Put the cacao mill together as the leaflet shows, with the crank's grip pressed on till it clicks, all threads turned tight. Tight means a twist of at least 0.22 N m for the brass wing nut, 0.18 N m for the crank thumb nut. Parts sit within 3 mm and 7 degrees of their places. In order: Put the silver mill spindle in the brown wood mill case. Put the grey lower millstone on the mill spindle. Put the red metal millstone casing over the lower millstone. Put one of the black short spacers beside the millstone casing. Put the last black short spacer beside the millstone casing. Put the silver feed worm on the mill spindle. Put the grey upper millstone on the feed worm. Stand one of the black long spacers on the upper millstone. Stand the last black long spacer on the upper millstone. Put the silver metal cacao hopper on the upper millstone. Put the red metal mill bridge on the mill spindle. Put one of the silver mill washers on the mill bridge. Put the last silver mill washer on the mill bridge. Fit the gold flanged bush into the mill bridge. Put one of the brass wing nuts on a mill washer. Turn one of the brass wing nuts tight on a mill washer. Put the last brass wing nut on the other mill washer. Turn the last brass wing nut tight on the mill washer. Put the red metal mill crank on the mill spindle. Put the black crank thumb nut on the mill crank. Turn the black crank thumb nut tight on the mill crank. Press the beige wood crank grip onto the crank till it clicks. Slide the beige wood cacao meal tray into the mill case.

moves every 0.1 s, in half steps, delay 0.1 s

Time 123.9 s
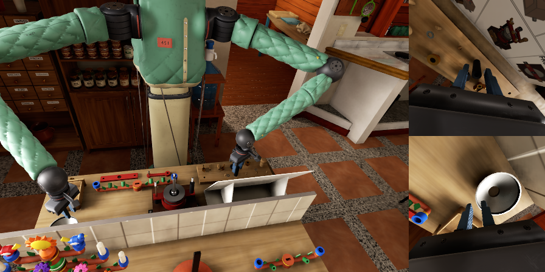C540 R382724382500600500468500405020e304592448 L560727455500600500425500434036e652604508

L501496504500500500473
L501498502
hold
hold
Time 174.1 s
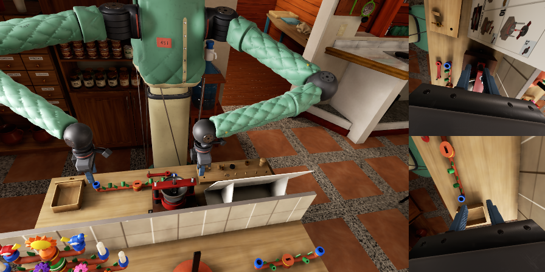C540 R402693406500600500520500402043e298586456 L511688417500600499520499402027e623602463

L585544582
L591554588
L589556589e560510590
L591560587
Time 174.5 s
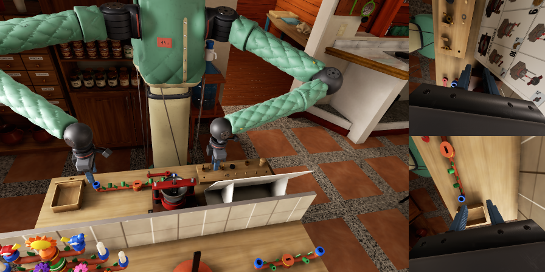C540 R402693406500600500520500402043e298586456 L531699436500600499520499402027e640604485

L585566582
L573574571
L557580553
L539580536e503526524
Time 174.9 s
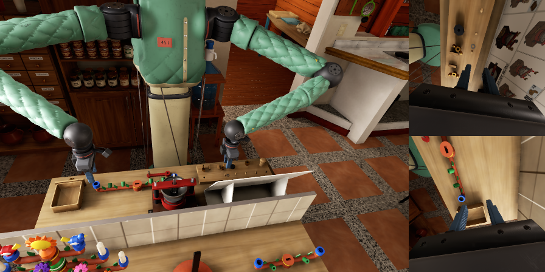C540 R402693406500600500520500402043e298586456 L546714450500600500520500402027e649608502

L527582527
L519574519
L510556512
L504540505
